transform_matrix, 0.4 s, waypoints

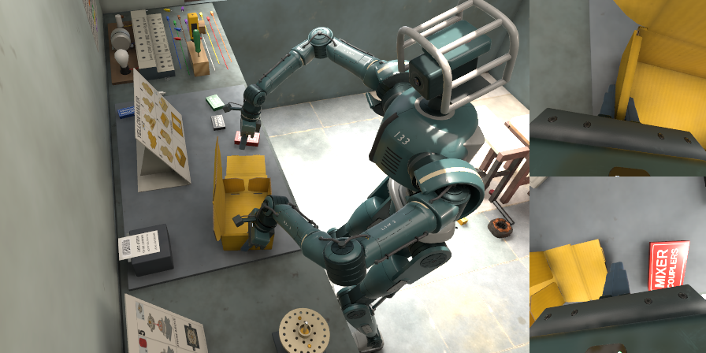R 525 -291 58, 23 17 -96, -3 -98 -18, 0. L 532 123 34, 42 -1 -91, -2 -100 1, 10. Base. Camera 545 846 1148, -6 -67 -74, -100 7 2
right matrix: 0.973 -0.028 0.227 0.525 -0.067 -0.984 0.166 -0.291 0.219 -0.177 -0.959 0.058; gripper: 0.000
left matrix: 0.906 -0.021 0.424 0.532 -0.017 -1.000 -0.014 0.123 0.424 0.005 -0.906 0.034; gripper: 0.010
base: 0.000 0.000 0.000

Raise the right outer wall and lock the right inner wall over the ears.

right matrix: 0.974 -0.028 0.224 0.525 -0.067 -0.984 0.166 -0.289 0.216 -0.177 -0.960 0.049
left matrix: 0.893 -0.022 0.450 0.533 -0.018 -1.000 -0.013 0.123 0.450 0.003 -0.893 0.011; gripper: 0.009
